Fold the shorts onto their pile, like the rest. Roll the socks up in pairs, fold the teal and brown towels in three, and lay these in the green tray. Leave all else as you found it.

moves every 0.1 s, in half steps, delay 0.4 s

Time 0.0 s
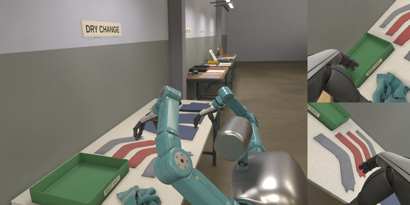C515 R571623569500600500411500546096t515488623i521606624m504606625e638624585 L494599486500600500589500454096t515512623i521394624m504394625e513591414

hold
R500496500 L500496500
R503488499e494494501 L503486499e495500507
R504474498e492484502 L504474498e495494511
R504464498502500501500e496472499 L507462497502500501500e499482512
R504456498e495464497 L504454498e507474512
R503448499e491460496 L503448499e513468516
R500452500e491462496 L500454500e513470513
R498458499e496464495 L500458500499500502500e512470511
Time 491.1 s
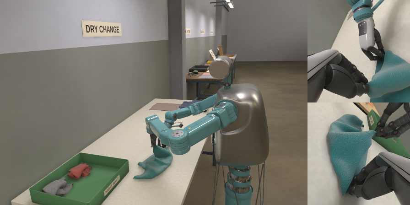C515 R511676620497600497433496426000t515537625i521550625m506552626e578632691 L495655592499600505516505401000t515465625i522452625m506454624e526611500

hold
hold
R498508499
hold
R499506497
hold
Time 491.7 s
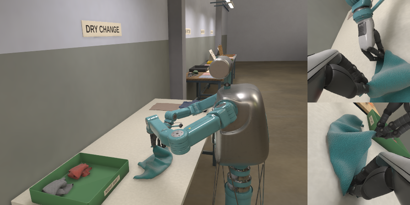C515 R510676620498600497433496426000t515537625i521550625m506551626e578632691 L495655592499600505516505401000t515465625i522452625m506454624e526611500

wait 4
R500508500
hold
hold
R502490504500504500500 L498490503500492500500
R503472509500510500500 L497478505502486501500
R502458511499512502500 L497468508502484501500
R504450512499514502500 L497466508503484499500
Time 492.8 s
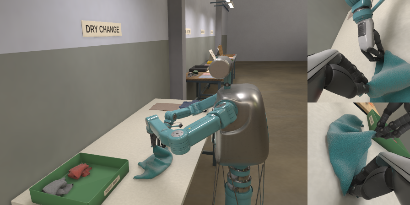C515 R510676620497600497433496426000t515537625i521550625m506551626e578632690 L495655592499600505516505401000t515465625i522452625m506454624e526611500

R504448515499516502500 L496464509503482499500
R502446521498516503500 L496464509502482501500
R502444526498518503500 L498462511503484502500
R501442527498520503500 L499460512503486502500
R501442530498520503500 L499458512503484502500
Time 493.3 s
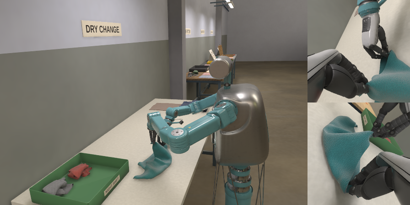C515 R511669622497600497427495432000t515537625i521550625m506552626e578630693 L494650594498600507526507404000t515465625i522452625m506454624e525609500

R499438533498520503500 L497458512503484502500
R498436538498522503500 L497458512503484502500
R497434537498524503500 L496456509503482502500e492478509
R497432537498524506500 L496452509503482502500
R496430534498524506500 L496450509503482502500
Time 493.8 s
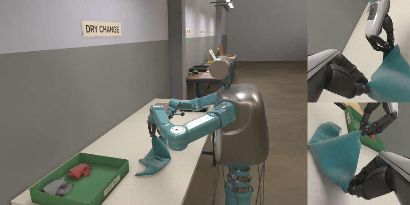C515 R511653628493600496417491445000t515537625i521550625m506552626e580625698 L494639596496600509541510409000t515465625i522452625m506454624e524606502

R496428531498524506500e494460513 L494446508505482503500
R494424530498524506500 L493442507507482505500
R494420527499522509500 L493440507507482505500
R495418525499522509500 L493438507505480506500
R496418524499524509500 L490436508507480507500
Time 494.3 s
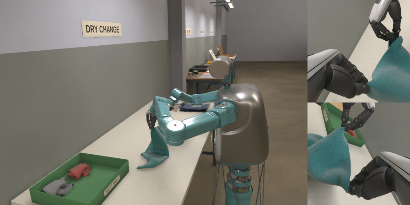C515 R510637637488599495408487463000t514537625i521550625m506552626e580618703 L492628599493599511553513416000t515464625i522452625m506453625e522601505

R493418524500524510500 L492434509507482507500
R491420523500524510500 L490434508505482506500
R490420522499524509500 L490432508505482506500
R486424520499522509500 L485434507507480507500e493464524
R483426518500522510500 L484434506506482509500e495462521
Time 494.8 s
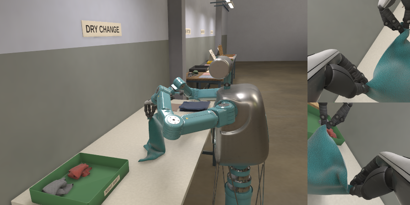C515 R509614645479598497403479486000t514537625i521549625m506552626e578607704 L490610601485598515567521429000t514464625i522452625m507453625e519596509

R480428515500520510500 L480432508506484509500e496462524
R474430516502516511500 L474430509508488510500
R469430517502514511500 L468428512508490510500
R463432518503512514500 L462426513505490511500
R460438519503512514500 L457432517505490511500
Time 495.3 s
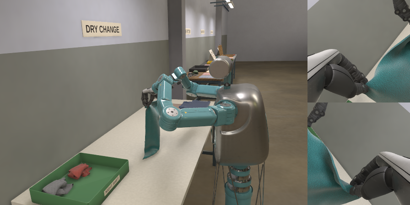C515 R506595651471596501404471504000t514538625i521549625m506552626e574595702 L487594603477596518576529442000t514464625i522452625m507453625e517587515

R458450519504512512500 L456444518507492512500
R456466518502510511500 L454462517507492512500
R454480517502508511500e495486489 L453478516506492509500
R453492519502506508500 L452490518504494508500
R450498519503506507500 L450498519503496507500
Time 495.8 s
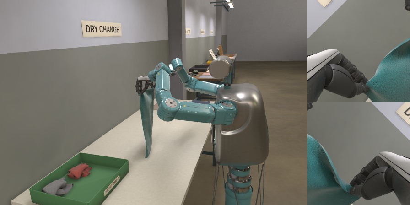C515 R497577656462592507409461517000t513538625i521549625m506552626e570584696 L478575606467592520579538452000t514463625i522452625m507452625e516578524

R450500519501504506500 L452502518504496505500
R452500518501502506500 L452502518504496505500
R454502517501502506500 L454500517e499498523
R458502515501504506500 L458500515501498506500e499494523
R474500509 L474500509e500496510
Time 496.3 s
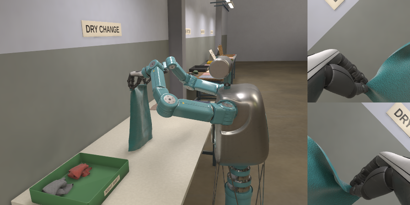C515 R483570662455589513415454523000t513538625i521549625m506552626e568581692 L464568612459588522578547459000t514463625i522452625m507452625e515576531

L491500503e499500504
hold
R500500500
hold
hold
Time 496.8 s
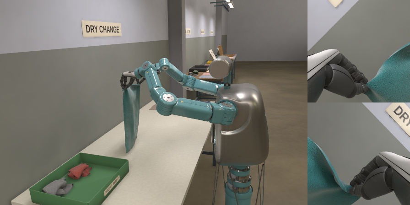C515 R472570666453587515417450525000t513538625i521549625m506552626e566580688 L453568616455587522578550461000t514463625i522452625m507452625e515576536

hold
hold
hold
hold
hold
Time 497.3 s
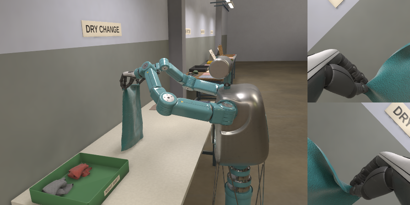C515 R472570666452587515417450525000t513538625i521549625m506552626e566581688 L453568616455586522577550462000t514463625i522452625m507452625e515576537

hold
hold
hold
hold
hold
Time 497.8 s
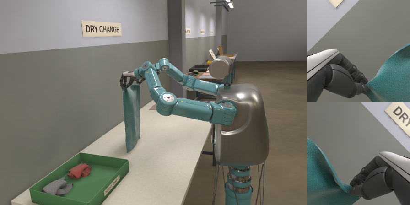C515 R472570666452587515417450525000t513538625i521549625m506552626e566581688 L453568616455586522577550462000t514463625i522452625m507452625e515576537

hold
hold
hold
hold
hold
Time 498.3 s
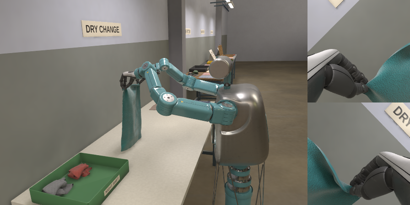C515 R472570666452587515417450525000t513538625i521549625m506552626e566581688 L453568616455586522577550462000t514463625i522452625m507452625e515576537

hold
hold
hold
hold
hold
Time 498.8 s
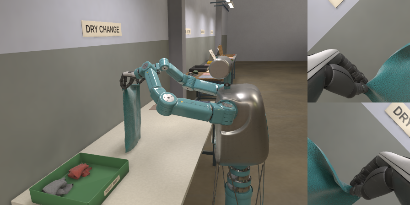C515 R472570666452587515417450525000t513538625i521549625m506552626e566581688 L453568616455586522577550462000t514463625i522452625m507452625e515576537

hold
hold
hold
hold
hold
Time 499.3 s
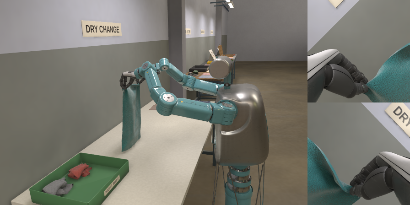C515 R472570666452587515417450525000t513538625i521549625m506552626e566581688 L453568616455586522577550462000t514463625i522452625m507452625e515576537

hold
hold
hold
hold
hold
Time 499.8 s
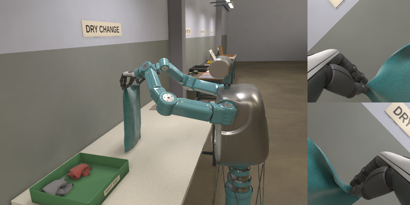C515 R472570666452587515417450525000t513538625i521549625m506552626e566581688 L453568616455586522577550462000t514463625i522452625m507452625e515576537

hold
hold
hold
hold
hold
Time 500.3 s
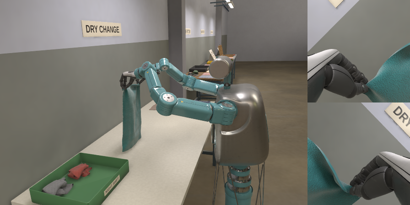C515 R472570666452587515417450525000t513538625i521549625m506552626e566581688 L453568616455586522577550462000t514463625i522452625m507452625e515576537

hold
R511510498498498499500 L512512496499502497500
R521520495499498497500 L523524491499504494500
R528528495498498496500 L530532489497506493500
R529532493499498494500 L532536488497506493500
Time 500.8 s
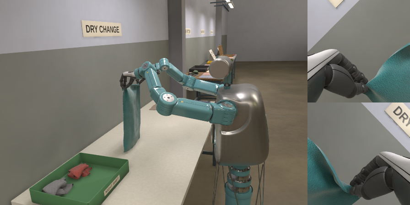C515 R472570666452587515417450525000t513538625i521549625m506552626e566581688 L453568616455586522577550462000t514463625i522452625m507452625e515576537

R531538490497498493500 L532540488497502493500
R532544488498500492500 L534544489497500493500
R535546488498500492500 L535546488496500492500
R539550486498500492500e512522521 L537550484496500492500
R540552484497500491500 L542552485496500492500
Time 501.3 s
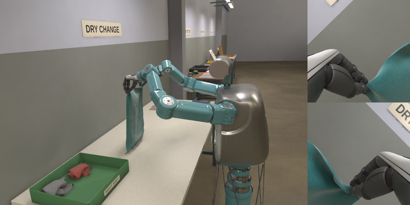C515 R478575664454588513415452524000t513538625i521549625m506552626e567585692 L459574614459588523578547458000t514463625i522452625m507452625e514580531

R543554483496500488500 L543552483495500489500e504514473
R546554483496500488500 L546552483493502488500e505510475
R547552484496500488500 L548552482492502487500
R548554482496500485500 L550552483493500488500
R550556481496500485500 L550554483493500488500
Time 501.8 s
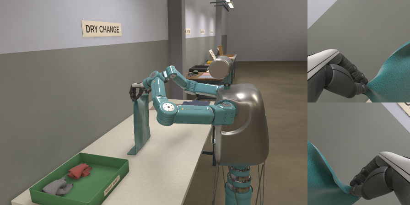C515 R488588661460591511412459525000t513538625i521549625m506552626e570592697 L469587610464591520580541457000t514463625i522452625m507452625e514586525

R550554481497500486500 L550554481492500487500
R550552481497500486500 L552554480493500485500
R550554481496500485500 L551554482493500485500
R550554481496500485500e510512510 L551554482492500487500
R550552481496500485500e513492516 L551552482492500487500
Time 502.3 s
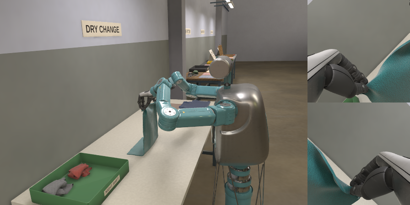C515 R501603656471595508408470526000t513538625i521549625m506552626e573599700 L482601605474595515584530454000t514463625i522452625m507452625e516590519

R550550481496500485500e514480519 L550552481495500487500
R548550482496500485500e514478519 L548550482495500487500
R547550484497500486500e509488511 L548548482492500487500
R546546483497500486500e508488510 L547544484492500487500
R546542483496500488500e505494506 L546544483493500488500
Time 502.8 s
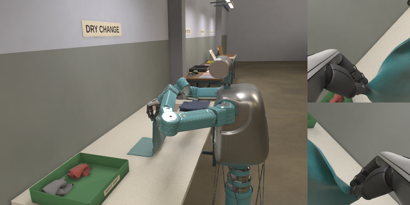C515 R515617650483598504405482526000t513538625i521549625m506552626e575603703 L496616600485599508586517453000t514463625i522452625m507453625e517595514

R543540483496500488500e504498505 L543540483495500489500
R543540483496500488500e502494504 L542538485493500488500
R539534486496500488500e502496501 L539534486493500488500
R536532486496500488500e499508497 L538532487494500491500
R533528487497500491500e499512497 L535528488496500492500
